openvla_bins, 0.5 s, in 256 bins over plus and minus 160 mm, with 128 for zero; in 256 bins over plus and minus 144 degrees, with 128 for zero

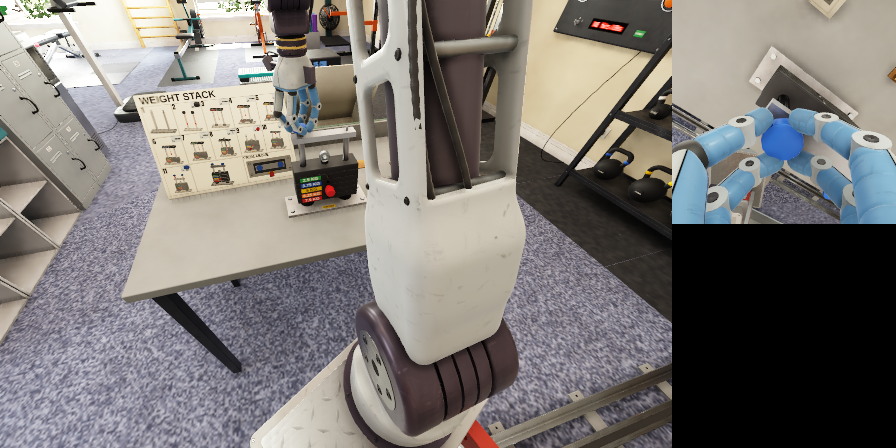R -87 -235 610, 0 70 71, 60 -57 56, 11, tips 20 -16 145, 18 12 144, -18 10 144, -18 -8 143. Base. Head -41 46. Camera 1329, 0 -69 -72

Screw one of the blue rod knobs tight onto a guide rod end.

128 128 128 128 128 128 80 127 119 129 128 139 129 128 139 130 128 113 130 128 128 128 128 128
